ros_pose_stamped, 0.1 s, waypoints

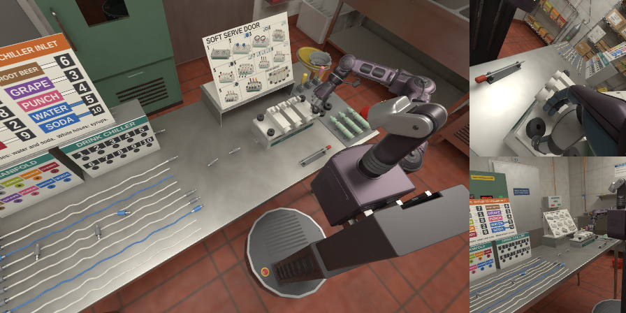R 472 -173 950, 0 0 -100, -32 95 0, 41, tips 12 13 104, 20 66 105, 5 66 105, -9 34 55, -18 33 50. Base. Camera -108 435 1703, 48 -18 -86, -29 -96 4
pose: {position: {x: 0.4722, y: -0.1726, z: 0.9499}, orientation: {x: 0.163, y: -0.987, z: 0.000, w: 0.002}}
gripper: {position: 0.0406}
thumb: {thumb_x: 0.0123, thumb_y: 0.0126, thumb_z: 0.1039}
index: {index_x: 0.0198, index_y: 0.0659, index_z: 0.1049}
middle: {middle_x: 0.0054, middle_y: 0.0656, middle_z: 0.1052}
ring: {ring_x: -0.0087, ring_y: 0.0340, ring_z: 0.0551}
little: {little_x: -0.0177, little_y: 0.0330, little_z: 0.0499}
base: {forward: 0.0000, left: 0.0000, turn_left: 0.000}

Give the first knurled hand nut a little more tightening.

pose: {position: {x: 0.4726, y: -0.1728, z: 0.9444}, orientation: {x: 0.155, y: -0.988, z: 0.001, w: 0.003}}
gripper: {position: 0.0404}
thumb: {thumb_x: 0.0123, thumb_y: 0.0123, thumb_z: 0.1039}
index: {index_x: 0.0201, index_y: 0.0662, index_z: 0.1050}
middle: {middle_x: 0.0055, middle_y: 0.0663, middle_z: 0.1052}
ring: {ring_x: -0.0088, ring_y: 0.0337, ring_z: 0.0552}
little: {little_x: -0.0182, little_y: 0.0327, little_z: 0.0501}
base: {forward: 0.0003, left: 0.0001, turn_left: 0.000}
